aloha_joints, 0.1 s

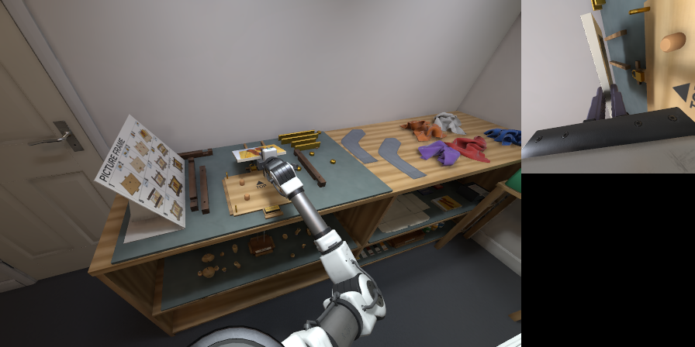R joints 77 56 -72 105 -143 45 111, 885 -229 973, 95 0 -32, -32 0 -95, 11. Torso joints 630. Base. Camera 252 -25 1431, 74 -23 -64, -30 -96 0
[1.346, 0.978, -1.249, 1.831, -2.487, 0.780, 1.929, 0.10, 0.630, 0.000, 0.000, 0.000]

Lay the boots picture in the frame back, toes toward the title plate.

[1.484, 0.909, -1.304, 2.017, -2.512, 0.846, 1.943, 0.00, 0.629, 0.000, 0.000, 0.000]
